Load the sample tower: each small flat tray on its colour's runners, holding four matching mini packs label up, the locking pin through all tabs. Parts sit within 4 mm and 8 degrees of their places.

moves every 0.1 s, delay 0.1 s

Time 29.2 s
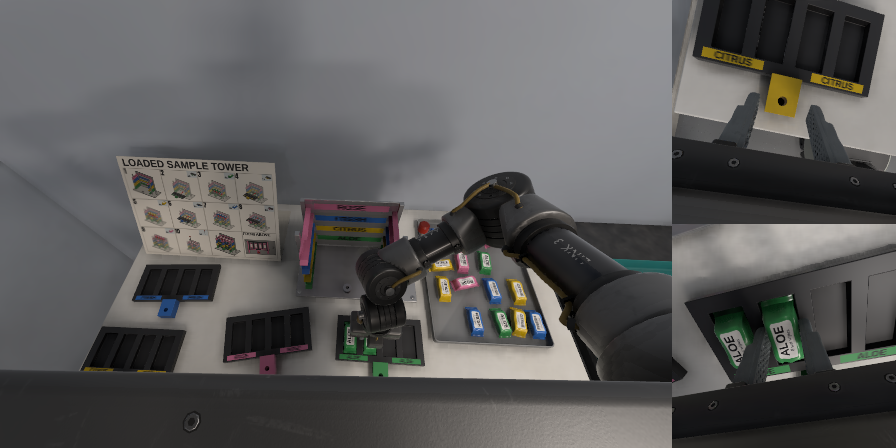C556 R519690289499600500600501494031e567594319 L370683256502587550600500497050e340571237 E501556

hold
R500499500
R500493500
R500487500
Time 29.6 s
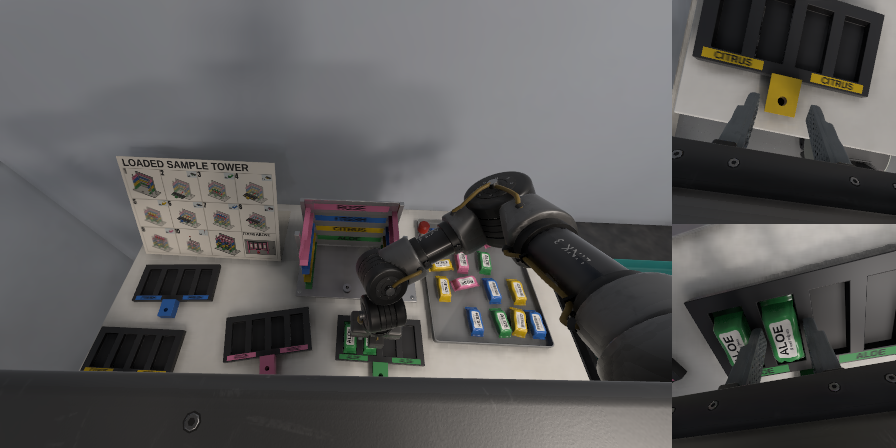C556 R519690289499600500600501494040e567594319 L370683256502586550600500497050e340571237 E501556

R500487500
R501489499500501499500
R507489497500505499500
R516487496500511500503
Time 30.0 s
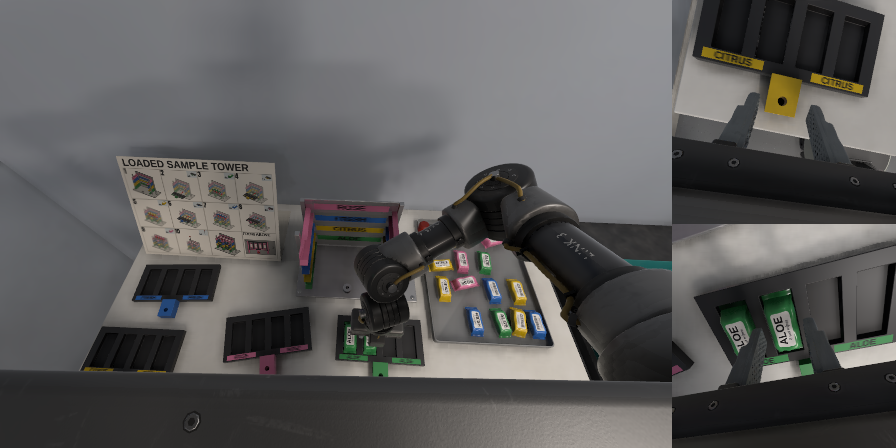C556 R520684289500600500600500493040e566591321 L370683256502586550600500497050e340571237 E501556

R532486492500521500500e529491502
R546485489500531500500e541491499
R554485489500537500500e552490495
R554486492500538500500
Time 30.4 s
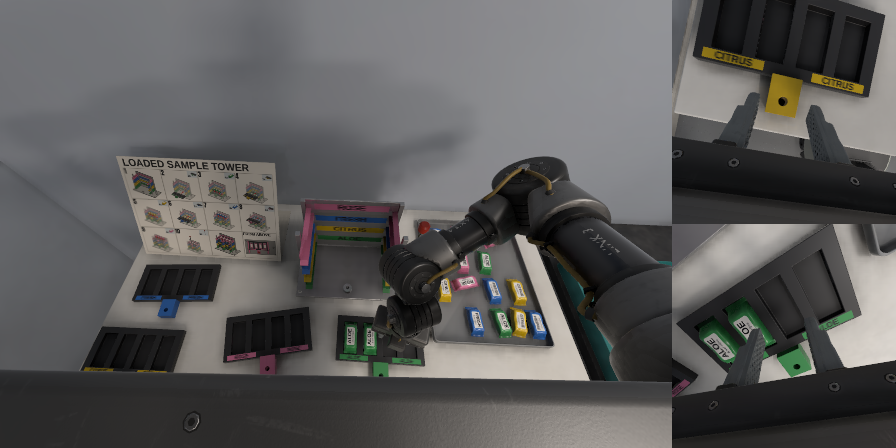C556 R534678285499600500592501460043e577588321 L370683256502586550600500497050e341571237 E501556

R552487496499539500500
R550489500499539500500
R547490505500539499500
R546491510500539499500
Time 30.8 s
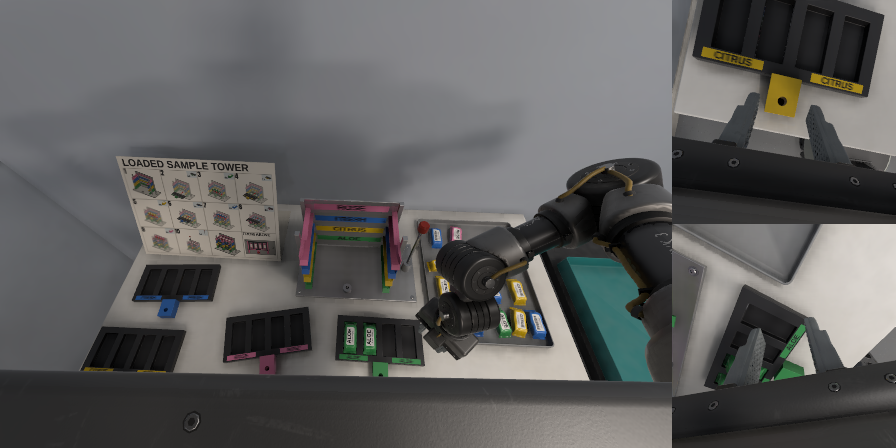C556 R555673284499600500557500418043e602583315 L370683256502586550600500497050e340571237 E501556

R543492515500538500500e554476470
R541494520500539500500
R538495525500539500500
R535497529500539500500
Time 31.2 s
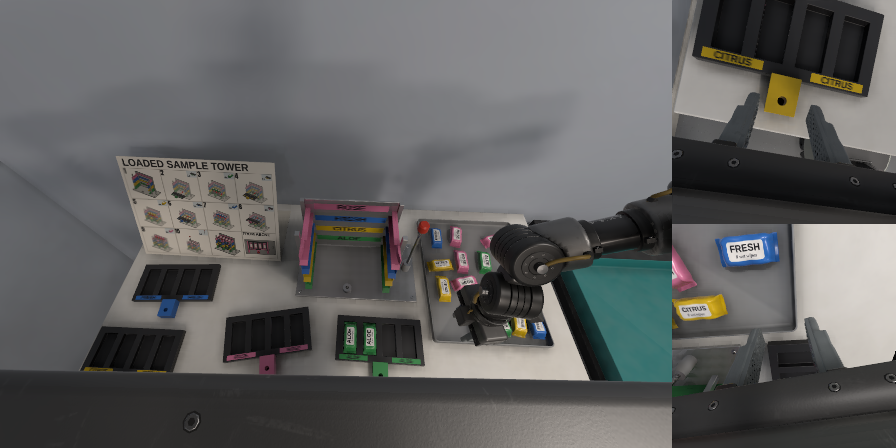C556 R572670292500600500504500400043e624573304 L370683256502586550600500497050e340571237 E501556

R533500532500538500500
R532502535500539499500
R531504537500539499500e509491491
R530507538500539500500e507494493
